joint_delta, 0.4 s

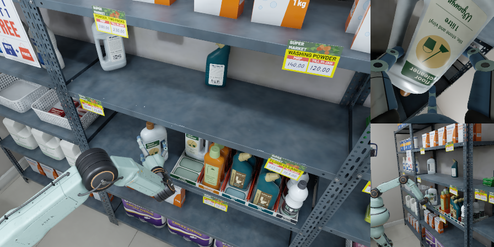R joints 31 58 87 -75 -85 -60, 644 -116 142, 72 69 0, -69 72 0, 126, tips 0 -70 147, 62 36 147, -61 35 147. Torso joints 313. Base. Camera -37 -616 1071, 66 30 -69, 41 -91 0

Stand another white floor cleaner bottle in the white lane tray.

R488501495511508502501t500497500i500500499m500500500 B500500500
